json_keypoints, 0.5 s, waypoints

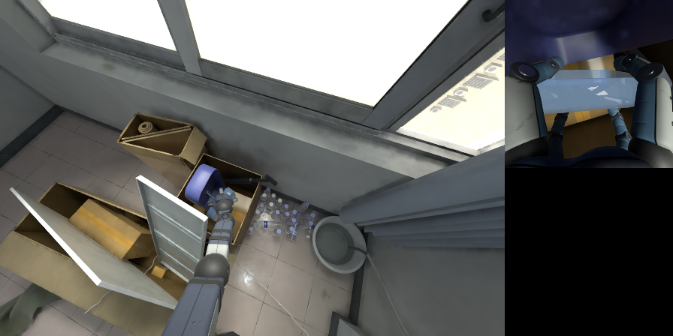R 332 289 559, 15 34 -93, 73 -68 -13, 102, tips 0 -60 147, 59 0 147, 0 59 147, -59 0 147. Base. Head 34 66. Camera 249 34 1486, 34 23 -91, 56 -83 0
{"arm": {"points": [313.1, 247.8, 670.6, 287.1, 329.9, 567.0, 376.1, 247.2, 551.5], "thumb": [0.0, -59.5, 147.1], "index": [58.7, -0.2, 147.0], "middle": [0.1, 58.9, 146.5], "ring": [-58.9, 0.4, 147.0]}, "base": [0.0, 0.0, 0.000], "head": [0.600, 1.149]}

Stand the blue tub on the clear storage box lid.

{"arm": {"points": [313.7, 236.6, 668.9, 291.3, 312.6, 563.0, 371.9, 237.3, 550.2], "thumb": [0.0, -54.5, 146.1], "index": [52.3, -0.2, 146.4], "middle": [0.1, 52.4, 146.5], "ring": [-52.5, 0.4, 146.4]}, "base": [-0.2, 0.0, 0.000], "head": [0.598, 1.149]}
